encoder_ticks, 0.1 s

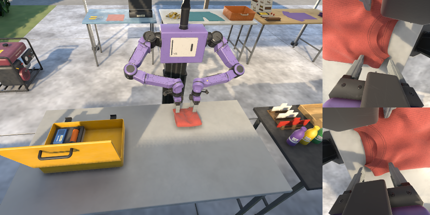R joints 61 35 86 113 -99 -92 18, 390 -55 36, 11 6 -99, 99 2 11, 70. L joints 46 38 100 115 -102 -101 17, 389 74 35, 12 -5 -99, -99 -2 -11, 70. Torso joints 821. Base. Camera 1356 -283 999, -71 8 -70, 8 100 3
2737,2446,3029,3331,920,1006,2253,70,2577,2477,3190,3354,884,901,2242,70,821,0,0,2048

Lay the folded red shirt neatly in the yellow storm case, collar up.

2724,2443,3024,3317,897,1024,2242,70,2564,2475,3185,3341,859,922,2229,70,820,0,0,2048
